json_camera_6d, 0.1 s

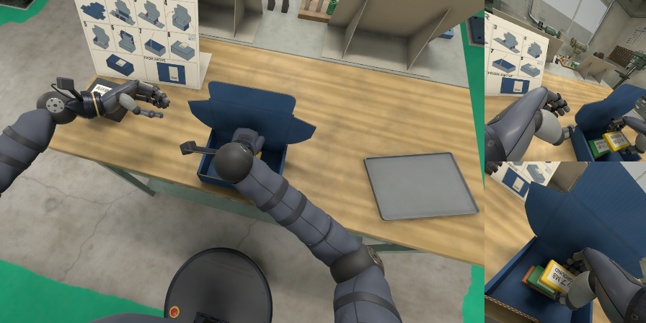R -3 -20 624, 0 39 92, 25 -89 37, 44, tips 16 16 125, 21 76 125, 4 76 125, -12 76 122, -27 71 110. L -217 -145 596, 86 38 34, -25 90 -37, 26, tips 15 -26 124, 21 -67 125, 4 -67 125, -13 -68 121, -27 -70 109. Base. Camera 1527, -1 -39 -92
{"right": {"position": [-0.003, -0.020, 0.624], "rotation": [-0.969, -0.225, 0.099, 0.245, -0.894, 0.374], "gripper": 0.044, "thumb": [0.016, 0.016, 0.125], "index": [0.021, 0.076, 0.125], "middle": [0.004, 0.076, 0.125], "ring": [-0.012, 0.076, 0.122], "little": [-0.027, 0.071, 0.110]}, "left": {"position": [-0.217, -0.145, 0.596], "rotation": [0.445, -0.237, -0.864, -0.245, 0.895, -0.372], "gripper": 0.026, "thumb": [0.015, -0.026, 0.124], "index": [0.021, -0.067, 0.125], "middle": [0.004, -0.067, 0.125], "ring": [-0.013, -0.068, 0.121], "little": [-0.027, -0.070, 0.109]}, "base": [0.000, 0.000, 0.000]}

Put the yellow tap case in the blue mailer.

{"right": {"position": [-0.003, -0.017, 0.643], "rotation": [-0.969, -0.226, 0.101, 0.248, -0.894, 0.374], "gripper": 0.029, "thumb": [0.016, 0.047, 0.117], "index": [0.021, 0.059, 0.122], "middle": [0.004, 0.066, 0.123], "ring": [-0.012, 0.072, 0.121], "little": [-0.027, 0.071, 0.110]}, "left": {"position": [-0.217, -0.145, 0.596], "rotation": [0.444, -0.237, -0.864, -0.245, 0.895, -0.372], "gripper": 0.026, "thumb": [0.015, -0.026, 0.124], "index": [0.021, -0.067, 0.125], "middle": [0.004, -0.067, 0.125], "ring": [-0.013, -0.067, 0.121], "little": [-0.028, -0.069, 0.109]}, "base": [0.000, 0.000, 0.000]}
